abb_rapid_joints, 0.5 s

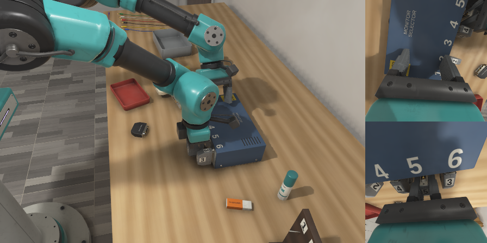R joints -14 63 77 -27 48 28, 742 -86 40, 0 0 -100, 10 -99 0, 15. L joints -10 69 49 10 56 -76, 828 51 92, 9 -49 -87, -98 -18 0, 69. Camera 645 -585 611, 9 73 -68, 99 -12 1
T_ROB_R: MoveAbsJ [-13.6,62.9,77.5,-27.2,47.7,27.7], vmax, fine, tool0;
T_ROB_R: g_MoveTo 15.3;
T_ROB_L: MoveAbsJ [-9.7,68.8,49.1,10.0,55.8,-76.2], vmax, fine, tool0;
T_ROB_L: g_MoveTo 69.2;

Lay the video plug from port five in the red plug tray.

T_ROB_R: MoveAbsJ [-13.6,62.1,79.5,-27.6,46.7,28.4], vmax, fine, tool0;
T_ROB_R: g_MoveTo 0.5;
T_ROB_L: MoveAbsJ [-9.3,69.9,49.5,10.6,55.0,-76.7], vmax, fine, tool0;
T_ROB_L: g_MoveTo 70.0;
